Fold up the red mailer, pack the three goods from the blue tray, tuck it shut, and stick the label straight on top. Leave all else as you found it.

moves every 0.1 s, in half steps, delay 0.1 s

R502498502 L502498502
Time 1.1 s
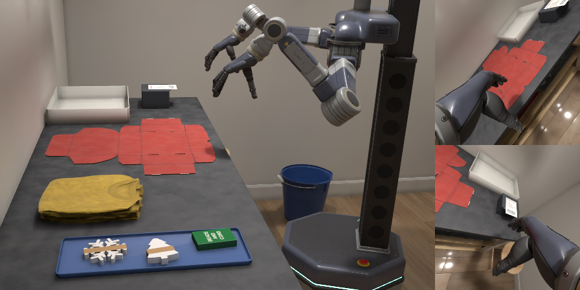C520 R507605765500600500402500520096t515488623i521606624m504606625r487607622l472604602e562576830 L518603657500600500598500480096t515512623i521394624m504394625r487393622l472396602e596604632

Lm500502500
Li498500500m500519499r500511501l500502501
R504500501 Li496500500m500544485r500542494l502524507
L504498501i495500500m501555462r502563467l506554496
Lm502540457r503550448l507560468
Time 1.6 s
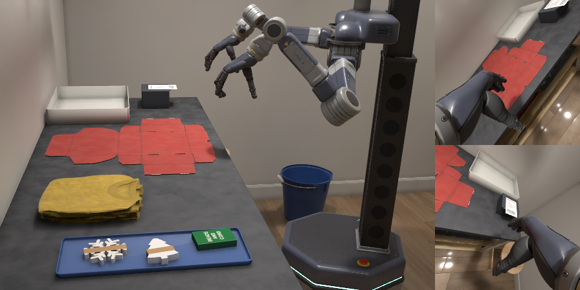C520 R508605765500600501402500520096t515488623i521606624m504606625r487607622l472604602e562576830 L518603657500600500598500480085t515512623i518395624m504429617r487424620l473412608e596604632

Li498500500m502517470l505537455
Lm501503488l501510465
R502498502 Lm500501494l500500486
Lm500500495r500499495l500499494
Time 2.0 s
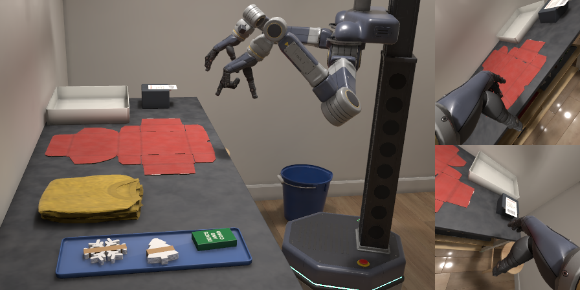C520 R508605765500600501402500520096t515488623i521606624m504606625r487607622l472604602e562577830 L518603657500600500598500480072t515512623i515395624m506456579r490461571l478462564e596604632

R502494502 L502494502
R502482500e500484500 L502482502e498484500
R502468500e500468500 L502468500e500468500
R504456501e500460498 L504456501e498458500
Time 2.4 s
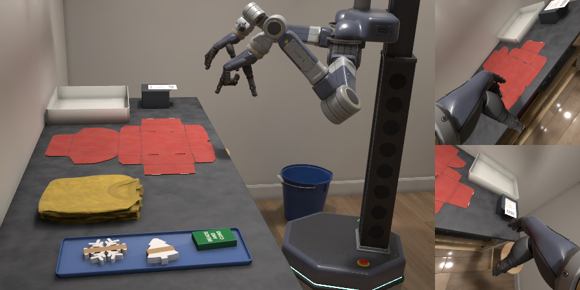C520 R507601765500600500402500520096t515488623i521606624m504606625r487607622l472604602e562573830 L518599657500600500598500480072t515512623i515394624m506456574r490460566l479461560e596600632

R504450503e498460498 L504450501e494456499
R502454502e498462498 L502452502e494458499
R502464502e500464500 L502462502e498464502
R502462500e500462500 L502462500e500462502
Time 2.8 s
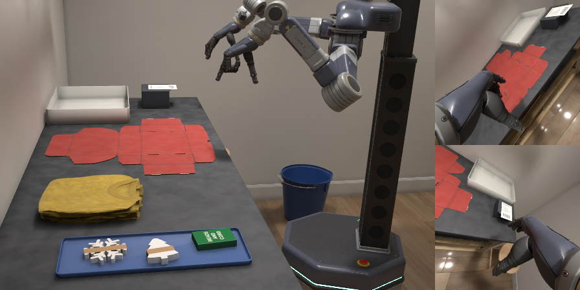C520 R507592765500600501402500520096t515488623i521606624m504606625r487607622l472604602e562564830 L518589657500600500598500480072t515512623i515394624m506456574r490460566l479461560e595591632

R502458500e500458500 L502458500e500458500
R504458501e500460500 L504458501e500460500
R504458503e500462500 L504458503e500462500
R502458502e500462500 L502458502e498460500
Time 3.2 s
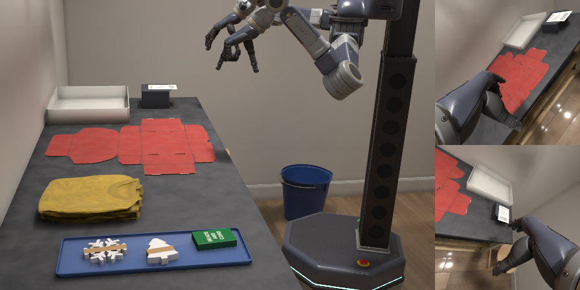C520 R508584765500600501402500520096t515488623i521606624m504606625r487607622l472604602e562557830 L518581656500600500598500480072t515512623i515394624m506456574r490460566l479461560e595584632

R502466502e500464500 L502464502e500466502
R502478502e500472502 L504478503e504476503
hold
R504500501 L502498500
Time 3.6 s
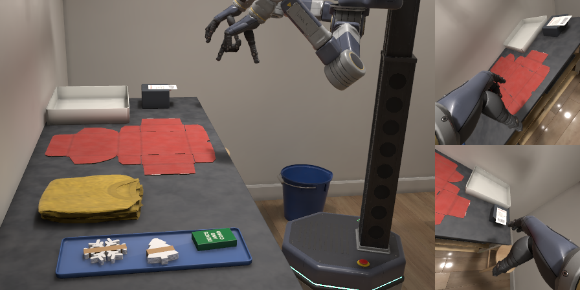C520 R507577765500600500402500520096t515488623i521606624m504606625r487607622l472604602e562549830 L518575657500600500598500480072t515512623i515394624m506456574r490460566l479461560e596577632

hold
L502496502
hold
B501501501
B503507504
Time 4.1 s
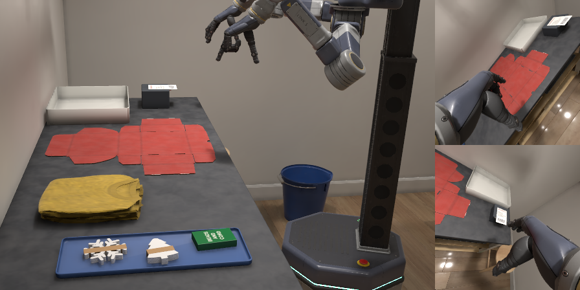C520 R507578765500600501402500520096t515488623i521606624m504606625r487607622l472604602e561549830 L518575657500600500598500480072t515512623i515394624m506456574r490460566l479461560e596577632

B506515509
B509524515
B512533520
B515541524
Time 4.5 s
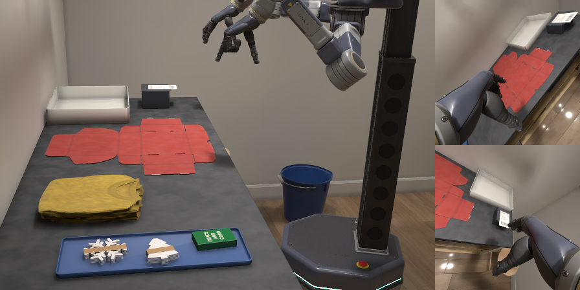C520 R503578754500600500401500516096t515488623i521606624m504606625r487607622l472604602e552549817 L517575646500600500599500483072t515512623i515394624m506456574r490460566l479461560e595576621

B518547528
R502498498 B520551532
B521555534
B521558536
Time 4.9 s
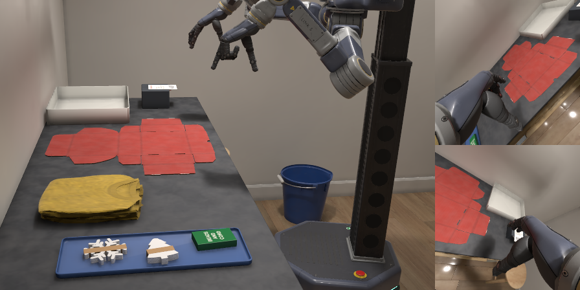C520 R492578726500600500400500509096t515488623i521606624m504606625r487607622l472604602e539549796 L515575619500600500600500491072t515512623i515394624m506456574r490460566l479461560e595576604

B521560537
B522561537
B522559536
B521556534
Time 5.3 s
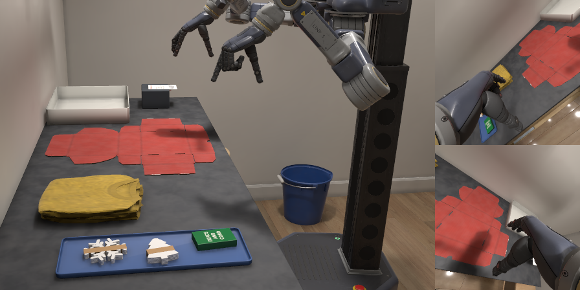C520 R480578679500600501400500496096t515488623i521606624m504606625r487607622l472604602e515549751 L516575576500600500600500504072t515512623i515394624m506456574r490460566l479461560e599577568

B519552532
B518548529
B516541526
B513534521
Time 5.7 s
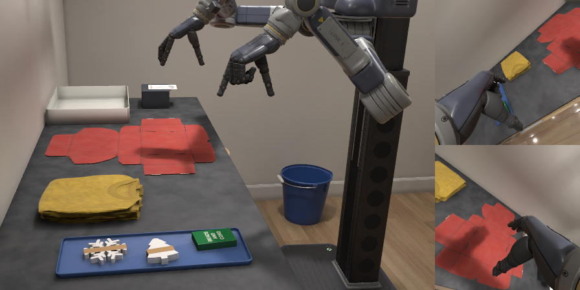C520 R476578647500600501401500487096t515488623i521606624m504606625r487607622l472604602e506549726 L520575547500600500599500512072t515512623i515394624m506456574r490460566l479461560e602576549

B510526516
B507517511
B503508505
hold
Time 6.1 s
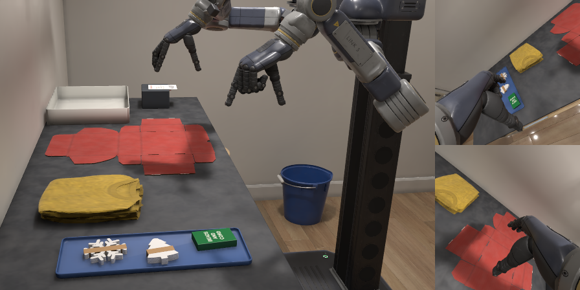C520 R474578627500600501402500482096t515488623i521606624m504606625r487607622l472604602e500549708 L524575530500600501598500518072t515512623i515394624m506456574r490460566l479461560e606576537

hold
hold
hold
R500500498 L500502498t500499500i500501500
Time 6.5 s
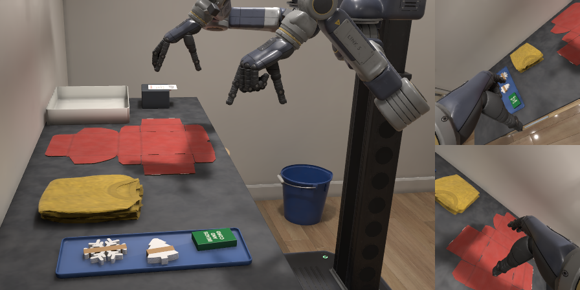C520 R474577628500600500402500482096t515488623i521606624m504606625r487607622l472604602e500549708 L525575531500600500598500518072t515512623i515394624m506456574r490460566l479461560e606576536

R498506510 L494506509
R495512526 L484512523t500497501i500502501
R488524543 L468526541498500498500t500498501
R484536556500500498500 L456540553t500496501i500504501
